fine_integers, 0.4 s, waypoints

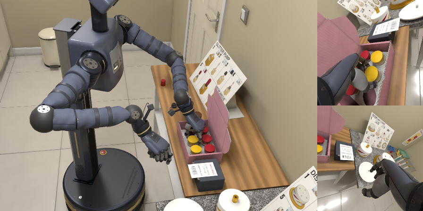R 441 -420 202, 5 -2 -100, 96 -26 5, 38, tips 15 10 124, 14 83 125, 7 44 74, -10 40 66, -21 39 60. L 545 -128 59, -1 -4 -100, -90 43 -1, 30, tips 14 -16 124, 14 -76 125, 7 -45 63, -10 -43 56, -22 -42 51. Base. Camera 610 -1308 1187, -16 77 -62, 97 23 4
44103,-41975,20159,24608,18832,467,3847,1492,998,12424,1450,8325,12519,663,4364,7416,-974,4020,6591,-2139,3869,5989,54500,-12761,5910,16660,-26268,401,2959,1429,-1595,12422,1355,-7576,12529,655,-4532,6257,-1012,-4338,5555,-2192,-4173,5054,0,0,0

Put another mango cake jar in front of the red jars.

44093,-41949,20175,24606,18831,463,3799,1536,990,12428,1433,8327,12520,664,4365,7426,-979,4018,6582,-2118,3868,5988,54508,-12740,5957,16665,-26265,402,3509,1464,-1154,12424,1369,-7975,12544,658,-4450,6313,-1043,-4280,5557,-2130,-4130,5095,-7,-1,3
